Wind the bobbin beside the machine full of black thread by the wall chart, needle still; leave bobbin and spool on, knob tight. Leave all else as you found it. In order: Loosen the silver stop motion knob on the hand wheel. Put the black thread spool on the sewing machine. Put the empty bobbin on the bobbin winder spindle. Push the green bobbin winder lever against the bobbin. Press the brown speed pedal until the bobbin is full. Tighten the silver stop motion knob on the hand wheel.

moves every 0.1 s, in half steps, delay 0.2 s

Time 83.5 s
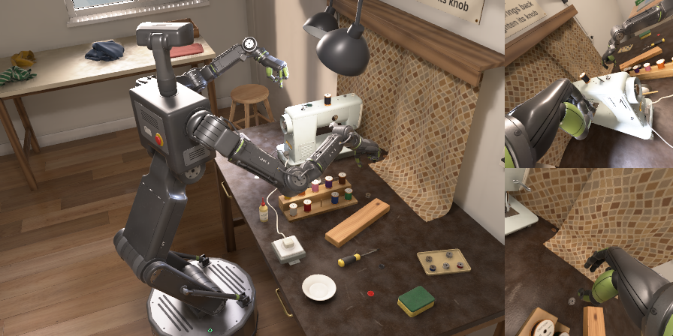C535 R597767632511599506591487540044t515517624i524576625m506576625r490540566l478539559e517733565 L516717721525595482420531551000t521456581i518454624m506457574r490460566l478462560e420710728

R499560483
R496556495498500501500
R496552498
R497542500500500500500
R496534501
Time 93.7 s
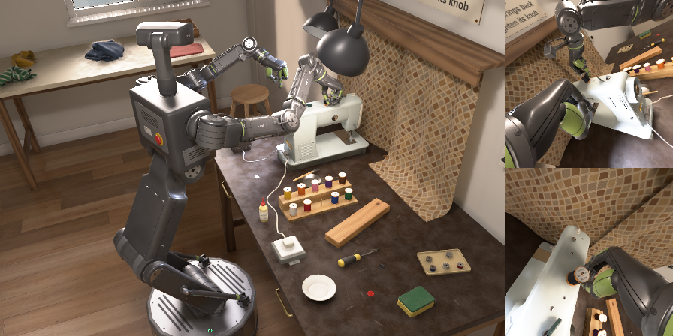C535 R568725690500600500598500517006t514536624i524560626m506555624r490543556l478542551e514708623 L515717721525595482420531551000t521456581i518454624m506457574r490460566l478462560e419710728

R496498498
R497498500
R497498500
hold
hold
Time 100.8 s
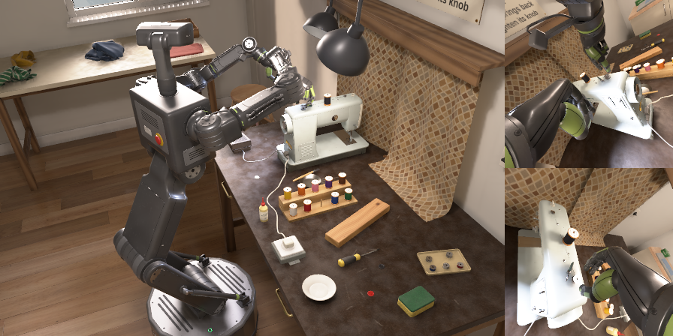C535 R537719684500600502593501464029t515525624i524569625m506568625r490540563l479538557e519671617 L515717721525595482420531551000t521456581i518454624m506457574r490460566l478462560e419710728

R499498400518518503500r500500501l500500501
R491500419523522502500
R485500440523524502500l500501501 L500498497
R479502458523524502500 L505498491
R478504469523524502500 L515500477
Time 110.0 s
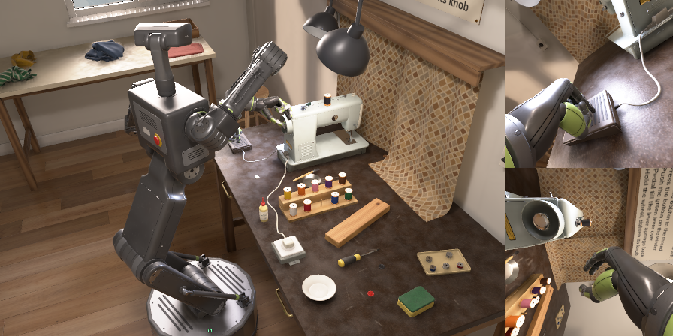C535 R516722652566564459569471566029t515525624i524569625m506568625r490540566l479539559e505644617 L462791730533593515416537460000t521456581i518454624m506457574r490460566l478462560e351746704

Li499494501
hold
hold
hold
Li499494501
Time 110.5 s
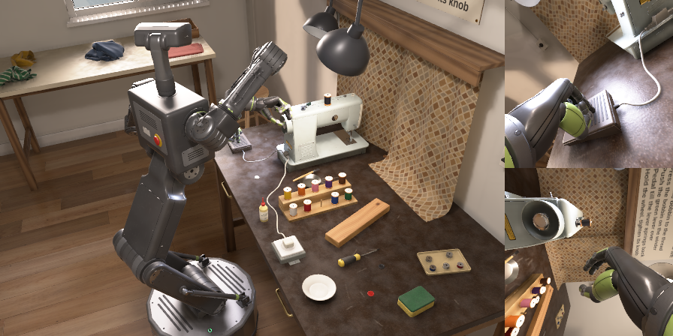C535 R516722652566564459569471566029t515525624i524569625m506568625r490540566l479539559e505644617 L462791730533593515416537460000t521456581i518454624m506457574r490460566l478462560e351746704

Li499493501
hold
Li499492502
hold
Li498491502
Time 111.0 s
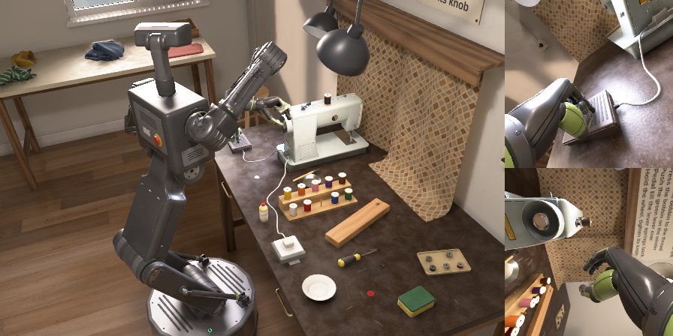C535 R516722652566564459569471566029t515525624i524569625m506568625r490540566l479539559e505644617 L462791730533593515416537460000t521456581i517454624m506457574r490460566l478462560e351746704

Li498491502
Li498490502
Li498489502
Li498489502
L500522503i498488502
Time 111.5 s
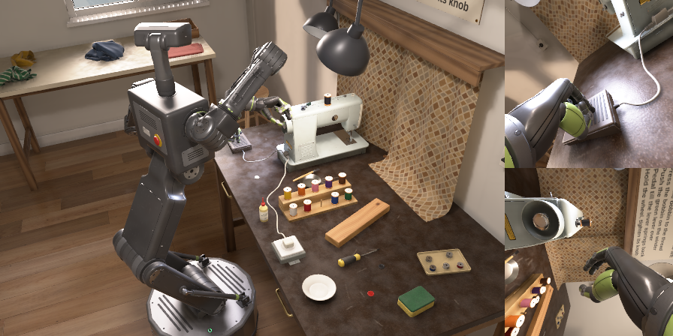C535 R516722651566564459569471566029t515525624i524569625m506568625r490540566l479539559e505644617 L462791730533593515416537460000t521456581i517453624m506457574r490460566l478462560e351746704

Li498487502
hold
R504500502 Li498487502
hold
Li498488502
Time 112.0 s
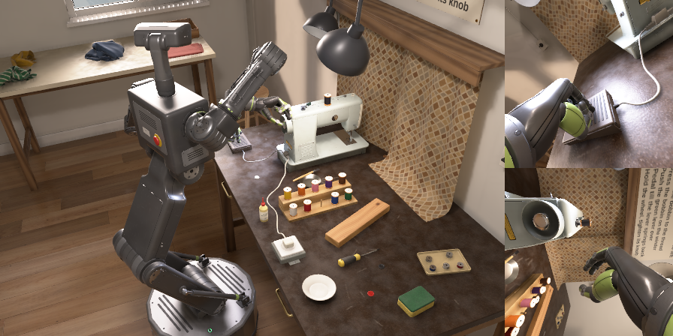C535 R516722651566563459569471566029t515525624i524569625m506568625r490540566l479539559e505644617 L462791729533593515416537460000t521456581i517451625m506457574r490460566l478462560e351746704

Li498488502
Li498488502
hold
Li498489502
L500520503
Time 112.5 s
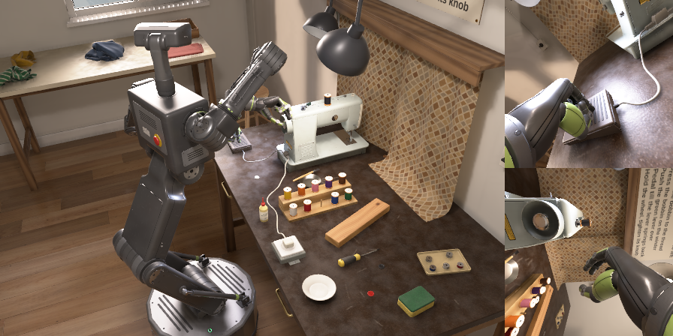C535 R516722652566563459569471566029t515525624i524569625m506568625r490540566l479539559e505644617 L462791730533593516416537460000t521456581i517449625m506457574r490460566l478462560e351746704

hold
hold
hold
Li498490501
hold
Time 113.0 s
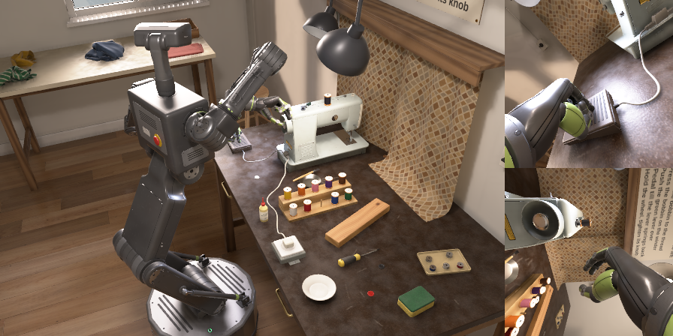C535 R516722652566564459569471566029t515525624i524569625m506568625r490540566l479539559e505644617 L462791730533593516416537460000t521456581i517449626m506457574r490460566l478462560e351746704

Li499491501
hold
hold
hold
Li499492501
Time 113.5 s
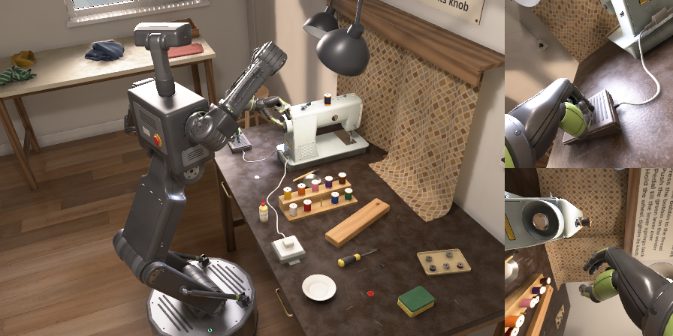C535 R516722652566564459569471566029t515525624i524569625m506568625r490540566l479539559e505644617 L462791730533593516416537460000t521456581i517449626m506457574r490460566l478462560e351746704

hold
hold
hold
hold
Li498493501
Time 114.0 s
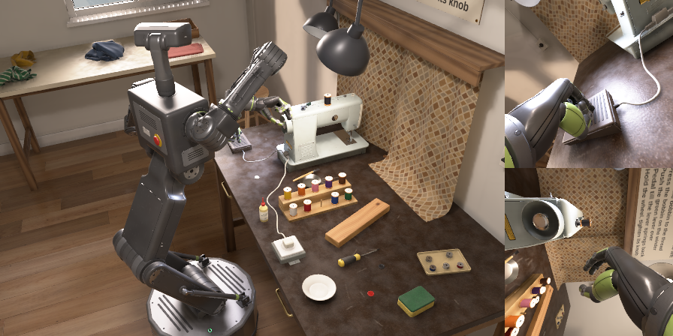C535 R516722652566564459569471566029t515525624i524569625m506568625r490540566l479539559e505644617 L462791730533593516416537460000t521456581i517449625m506457574r490460566l478462560e351746704

hold
Li499493501
hold
hold
hold
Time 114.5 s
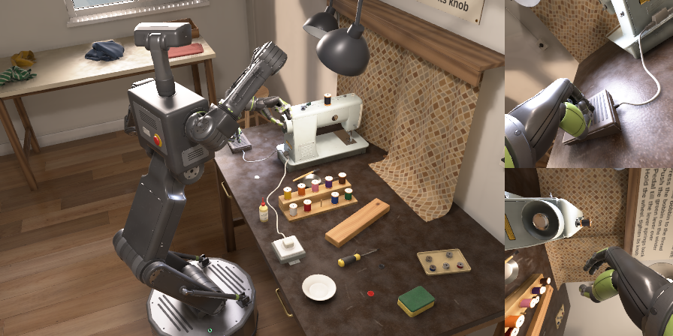C535 R516722652566564459569471566029t515525624i524569625m506568625r490540566l479539559e505644617 L462791730533593516416537460000t521456581i517449625m506457574r490460566l478462560e351746704

hold
Li499493501
hold
hold
hold
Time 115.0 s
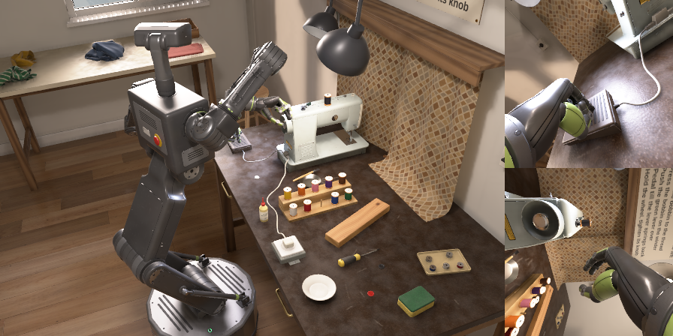C535 R516722652566564459569471566029t515525624i524569625m506568625r490540566l479539559e505644617 L462791730533593516416537460000t521456581i517449625m506457574r490460566l478462560e351746704

hold
Li499494501
hold
hold
hold
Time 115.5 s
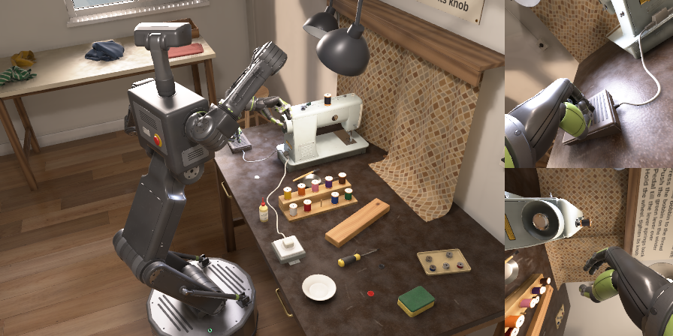C535 R516722652566564459569471566029t515525624i524569625m506568625r490540566l479539559e505644617 L462791730533593516416537460000t521456581i517449625m506457574r490460566l478462560e351746704

hold
hold
hold
hold
hold
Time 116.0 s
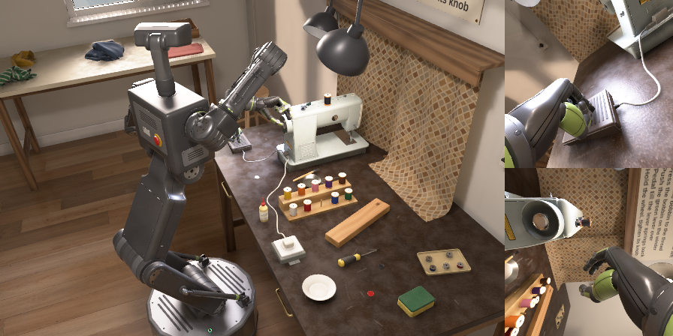C535 R516722652566564459569471566029t515525624i524569625m506568625r490540566l479539559e505644617 L462791730533593516416537460000t521456581i517450625m506457574r490460566l478462560e351746704

hold
hold
hold
hold
hold
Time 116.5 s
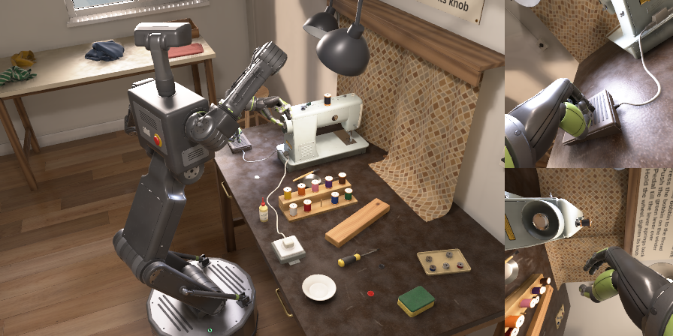C535 R516722652566564459569471566029t515525624i524569625m506568625r490540566l479539559e505644617 L462791730533593516416537460000t521456581i517450625m506457574r490460566l478462560e351746704

hold
hold
hold
hold
hold
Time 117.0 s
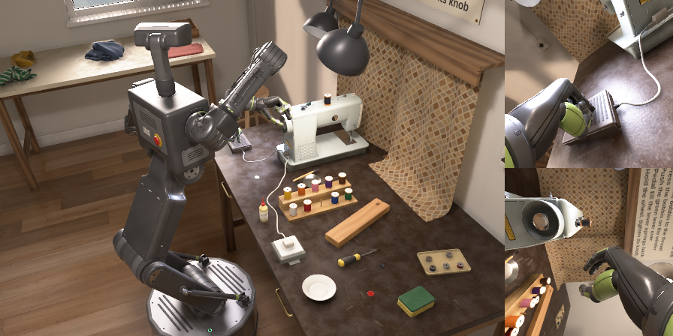C535 R516722652566564459569471566029t515525624i524569625m506568625r490540566l479539559e505644617 L462791730533593516416537460000t521456581i517450625m506457574r490460566l478462560e351746704

hold
hold
hold
hold
hold
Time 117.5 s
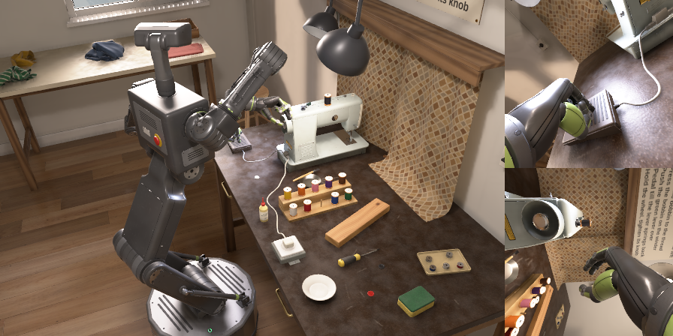C535 R516722652566564459569471566029t515525624i524569625m506568625r490540566l479539559e505644617 L462791730533593516416537460000t521456581i517450625m506457574r490460566l478462560e351746704

hold
hold
hold
hold
hold
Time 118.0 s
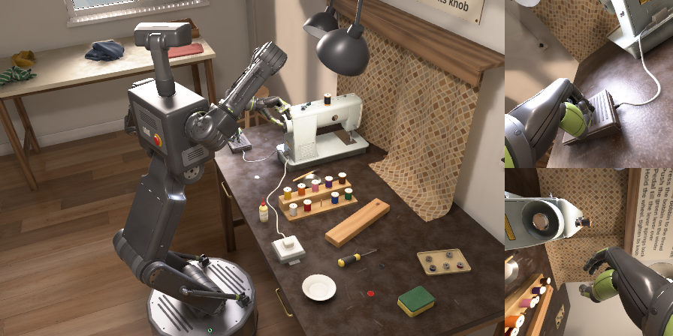C535 R516722652566564459569471566029t515525624i524569625m506568625r490540566l479539559e505644617 L462791730533593516416537460000t521456581i517450625m506457574r490460566l478462560e351746704

hold
Li499493501
Li499493501
Li499493501
hold
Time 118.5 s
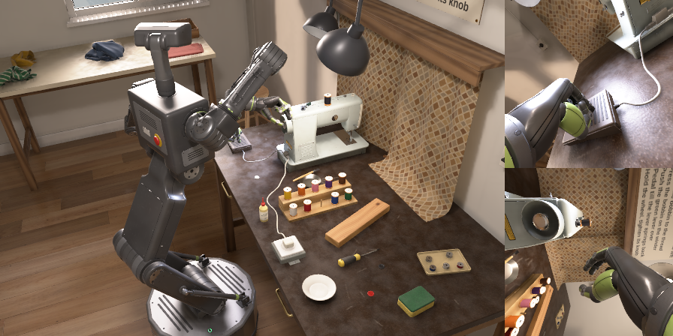C535 R516722652566564459569471566029t515525624i524569625m506568625r490540566l479539559e505644617 L462791730533593516416537460000t521456581i517450625m506457574r490460566l478462560e351746704

hold
hold
hold
hold
hold
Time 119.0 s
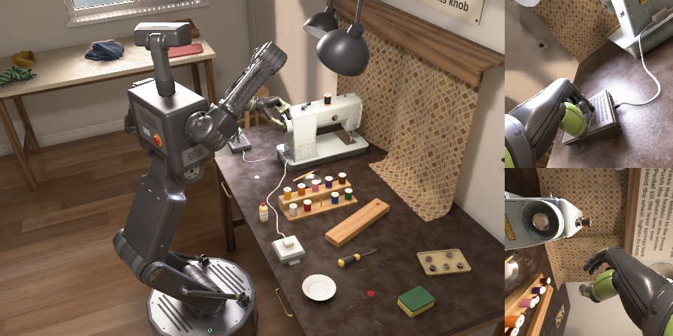C535 R516722652566564459569471566029t515525624i524569625m506568625r490540566l479539559e505644617 L462791730533593516416537460000t521456581i517450625m506457574r490460566l478462560e351746704

hold
hold
hold
hold
hold
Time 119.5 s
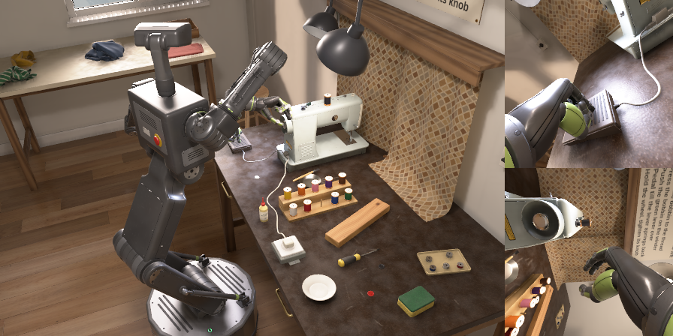C535 R516722652566564459569471566029t515525624i524569625m506568625r490540566l479539559e505644617 L462791730533593516416537460000t521456581i517450625m506457574r490460566l478462560e351746704

hold
hold
hold
hold
hold
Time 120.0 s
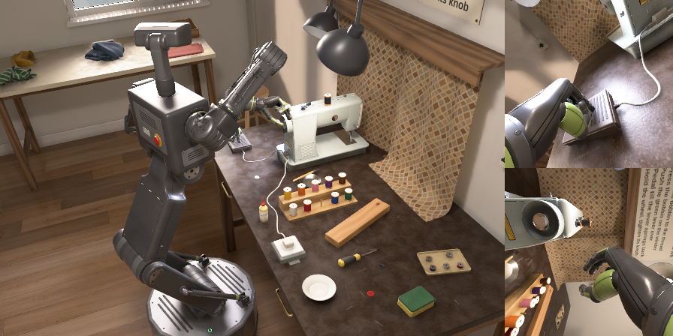C535 R516722652566564459569471566029t515525624i524569625m506568625r490540566l479539559e505644617 L462791730533593516416537460000t521456581i517450625m506457574r490460566l478462560e351746704

hold
hold
hold
hold
hold
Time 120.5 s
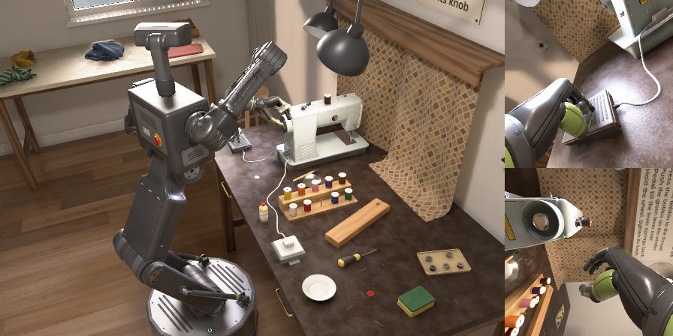C535 R516722652566564459569471566029t515525624i524569625m506568625r490540566l479539559e505644617 L462791730533593516416537460000t521456581i517450625m506457574r490460566l478462560e351746704

hold
hold
hold
hold
hold
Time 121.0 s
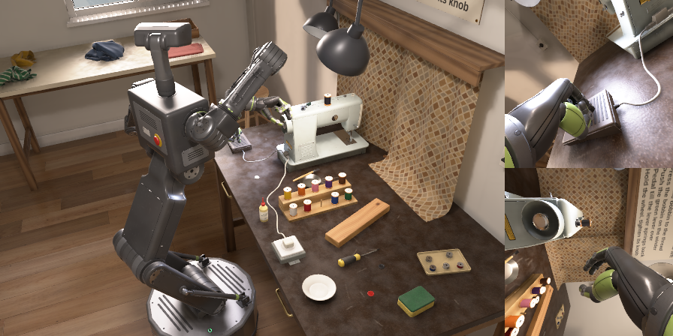C535 R516722652566564459569471566029t515525624i524569625m506568625r490540566l479539559e505644617 L462791730533593516416537460000t521456581i517450625m506457574r490460566l478462560e351746704

hold
hold
hold
hold
hold
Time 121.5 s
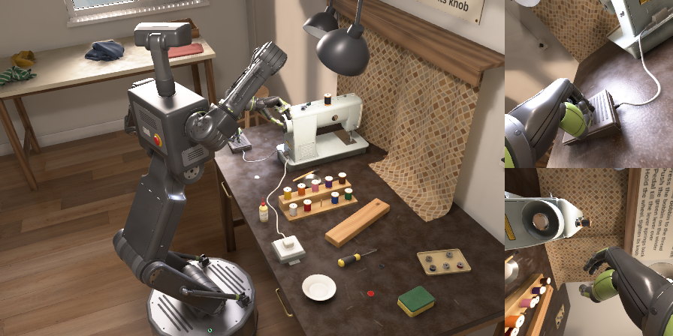C535 R516722652566564459569471566029t515525624i524569625m506568625r490540566l479539559e505644617 L462791730533593516416537460000t521456581i517450625m506457574r490460566l478462560e351746704

hold
hold
hold
hold
hold
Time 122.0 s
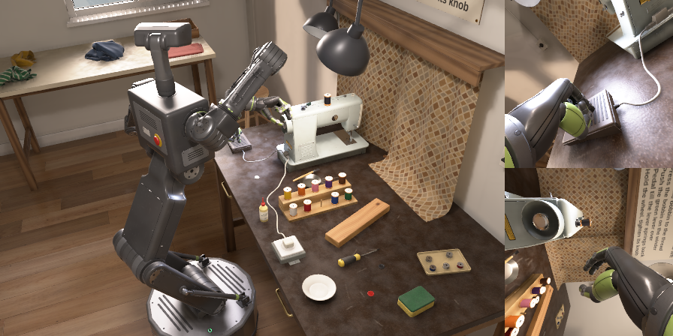C535 R516722652566564459569471566029t515525624i524569625m506568625r490540566l479539559e505644617 L462791730533593516416537460000t521456581i517450625m506457574r490460566l478462560e351746704

hold
hold
hold
hold
hold
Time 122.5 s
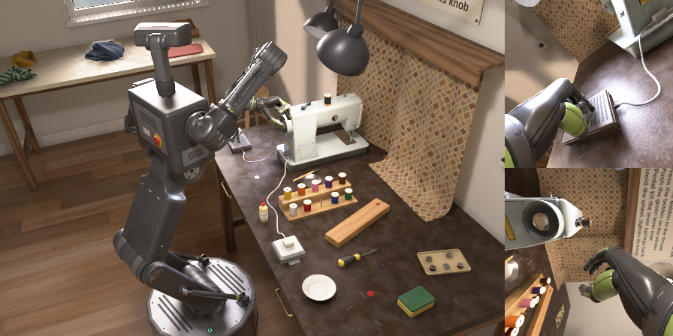C535 R516722652566564459569471566029t515525624i524569625m506568625r490540566l479539559e505644617 L462791730533593516416537460000t521456581i517450625m506457574r490460566l478462560e351746704

hold
hold
hold
hold
hold
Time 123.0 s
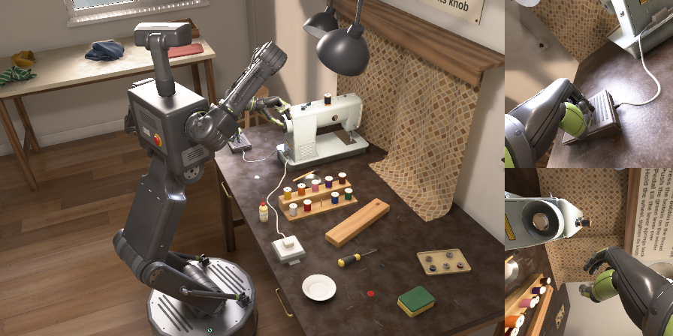C535 R516722652566564459569471566029t515525624i524569625m506568625r490540566l479539559e505644617 L462791730533593516416537460000t521456581i517449625m506457574r490460566l478462560e351746704

hold
hold
hold
hold
hold
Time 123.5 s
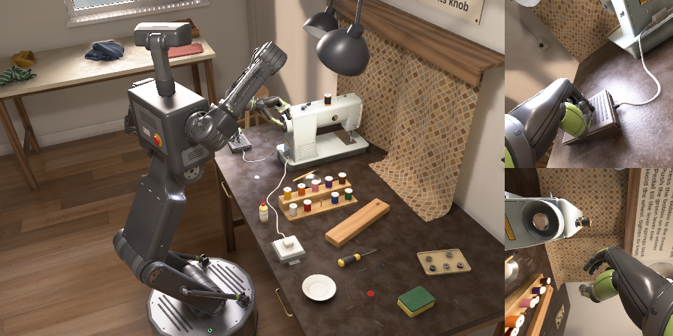C535 R516722652566564459569471566029t515525624i524569625m506568625r490540566l479539559e505644617 L462791730533593516416537460000t521456581i517449625m506457574r490460566l478462560e351746704

hold
hold
hold
hold
hold
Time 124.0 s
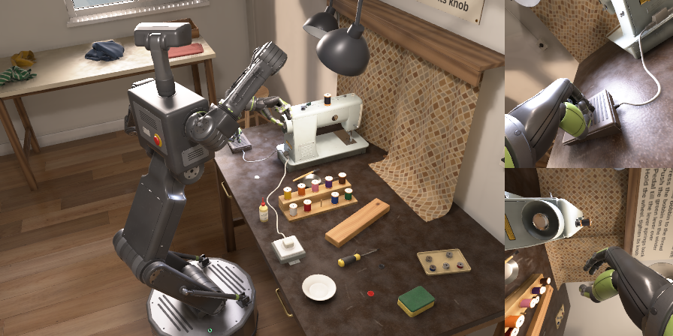C535 R516722652566564459569471566029t515525624i524569625m506568625r490540566l479539559e505644617 L462791730533593516416537460000t521456581i517449625m506457574r490460566l478462560e351746704

hold
hold
hold
hold
hold
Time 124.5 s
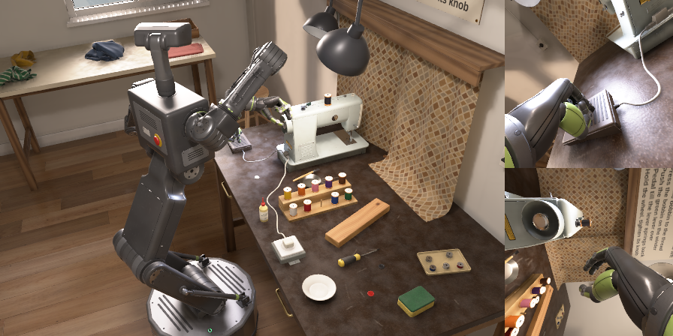C535 R516722652566564459569471566029t515525624i524569625m506568625r490540566l479539559e505644617 L462791730533593516416537460000t521456581i517450625m506457574r490460566l478462560e351746704

hold
hold
hold
hold
hold
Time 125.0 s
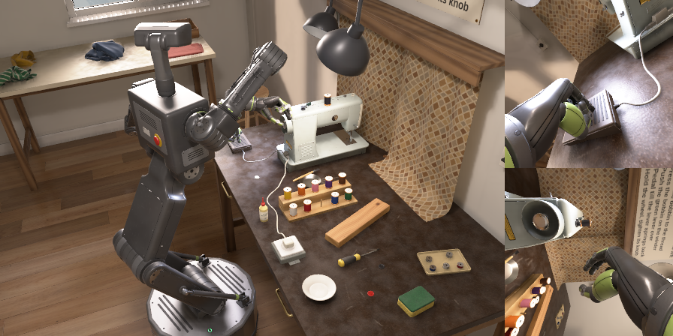C535 R516722652566564459569471566029t515525624i524569625m506568625r490540566l479539559e505644617 L462791730533593516416537460000t521456581i517449625m506457574r490460566l478462560e351746704

hold
hold
hold
hold
hold
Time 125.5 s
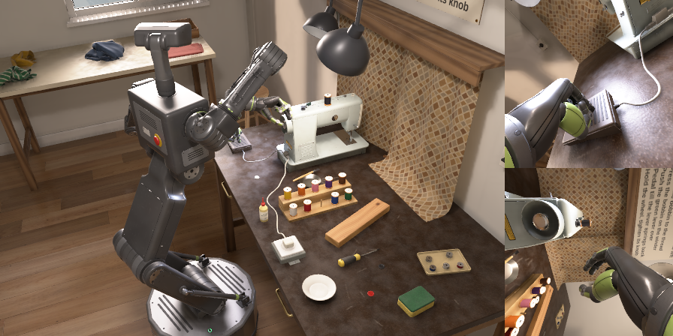C535 R516722652566564459569471566029t515525624i524569625m506568625r490540566l479539559e505644617 L462791730533593516416537460000t521456581i517449625m506457574r490460566l478462560e351746704

hold
hold
hold
hold
hold
